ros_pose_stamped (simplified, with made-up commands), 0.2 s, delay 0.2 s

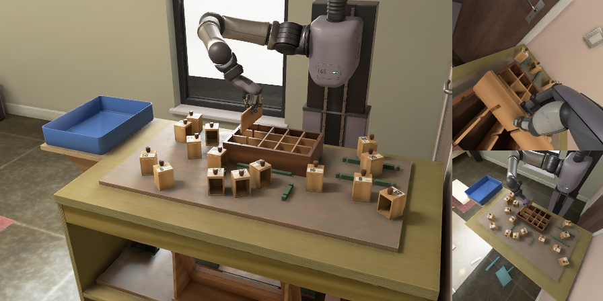R 413 -175 175, -1 0 -100, 0 100 0, 1, tips 13 31 105, 20 45 106, 6 44 106, -9 35 48. Base. Camera 1660 297 721, -81 -37 -46, -40 92 -3
pose: {position: {x: 0.4135, y: -0.1748, z: 0.1747}, orientation: {x: 0.000, y: -1.000, z: 0.001, w: 0.003}}
gripper: {position: 0.0012}
thumb: {thumb_x: 0.0133, thumb_y: 0.0309, thumb_z: 0.1050}
index: {index_x: 0.0201, index_y: 0.0453, index_z: 0.1058}
middle: {middle_x: 0.0061, middle_y: 0.0441, middle_z: 0.1060}
ring: {ring_x: -0.0086, ring_y: 0.0353, ring_z: 0.0480}
base: {forward: 0.0000, left: 0.0000, turn_left: 0.000}

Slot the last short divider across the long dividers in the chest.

pose: {position: {x: 0.4146, y: -0.1803, z: 0.1527}, orientation: {x: 0.019, y: -1.000, z: -0.014, w: 0.003}}
gripper: {position: 0.0000}
thumb: {thumb_x: 0.0141, thumb_y: 0.0406, thumb_z: 0.1020}
index: {index_x: 0.0193, index_y: 0.0418, index_z: 0.1047}
middle: {middle_x: 0.0053, middle_y: 0.0388, middle_z: 0.1035}
ring: {ring_x: -0.0086, ring_y: 0.0353, ring_z: 0.0479}
base: {forward: 0.0001, left: -0.0001, turn_left: 0.000}
